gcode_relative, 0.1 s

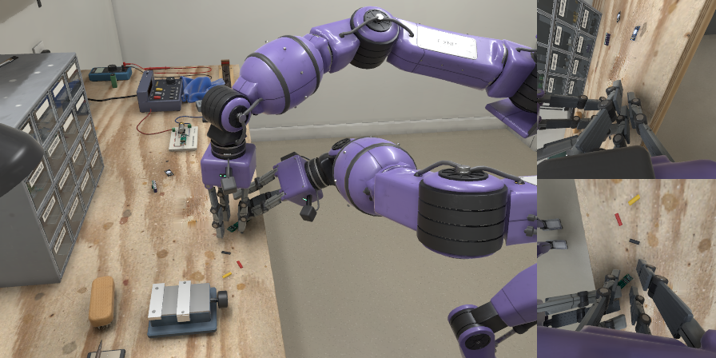R 758 -105 35, 0 0 -100, 97 -26 0, 26. L 729 -163 28, 83 -19 -52, -54 -51 -67, 5. Camera 762 587 599, -9 -82 -56, -99 11 0

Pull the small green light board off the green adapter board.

T1 G91 G1 X0.9 Y0.4 Z-0.8 A0.0 B0.0 C-0.3 S19.9
T2 G91 G1 X0.0 Y0.0 Z0.0 A0.0 B0.0 C0.0 S6.9
